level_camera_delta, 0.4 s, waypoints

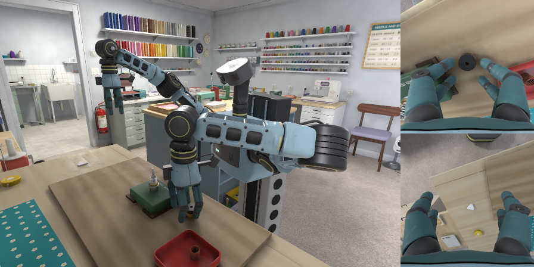R -343 175 864, 0 100 0, 46 0 -89, 112, tips 19 -66 131, 19 66 131, -19 66 131, -19 -66 131. L -36 344 462, 0 100 1, 39 0 -92, 42, tips 18 29 131, 19 -29 131, -19 -29 131, -19 28 131. Base. Camera 384, 0 31 95, 100 -1 0

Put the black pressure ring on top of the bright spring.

R500500500500500500500 L500502501500500500501t500501500i500500500m500500500r500500500 B500500500
